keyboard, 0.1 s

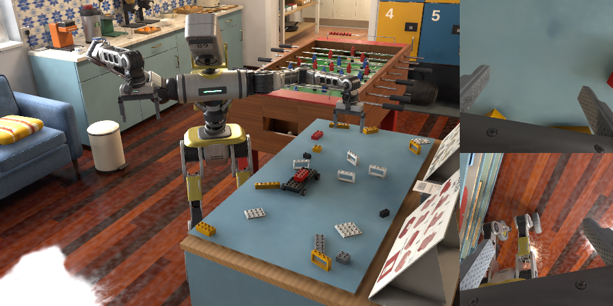R -354 602 1519, 0 100 0, -100 0 -9, 110. L 491 848 1883, 0 100 0, -84 0 55, 110. Base. Camera 1743, -2 45 89, 100 5 0

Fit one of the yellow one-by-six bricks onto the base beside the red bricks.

R> s1 B 0 0 2.7
